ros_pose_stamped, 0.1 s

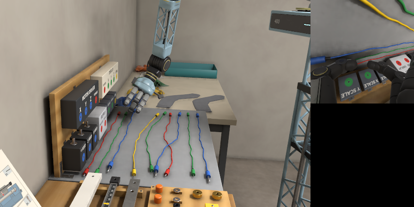R 727 -279 35, 54 29 -79, 7 92 38, 23, tips 0 -24 158, 30 125 157, 0 22 160, -30 125 156. Base. Camera 870 1151 529, -17 -94 -30, -99 17 4
pose: {position: {x: 0.7274, y: -0.2795, z: 0.0345}, orientation: {x: 0.088, y: 0.943, z: 0.179, w: 0.267}}
gripper: {position: 0.0230}
thumb: {thumb_x: 0.0000, thumb_y: -0.0243, thumb_z: 0.1579}
index: {index_x: 0.0303, index_y: 0.1247, index_z: 0.1569}
middle: {middle_x: 0.0000, middle_y: 0.0220, middle_z: 0.1602}
ring: {ring_x: -0.0303, ring_y: 0.1251, ring_z: 0.1564}
base: {forward: 0.0000, left: 0.0000, turn_left: 0.000}

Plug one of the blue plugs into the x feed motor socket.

pose: {position: {x: 0.7211, y: -0.2769, z: 0.0233}, orientation: {x: 0.089, y: 0.943, z: 0.178, w: 0.269}}
gripper: {position: 0.0228}
thumb: {thumb_x: 0.0000, thumb_y: -0.0240, thumb_z: 0.1578}
index: {index_x: 0.0303, index_y: 0.1251, index_z: 0.1572}
middle: {middle_x: 0.0000, middle_y: 0.0215, middle_z: 0.1603}
ring: {ring_x: -0.0303, ring_y: 0.1251, ring_z: 0.1562}
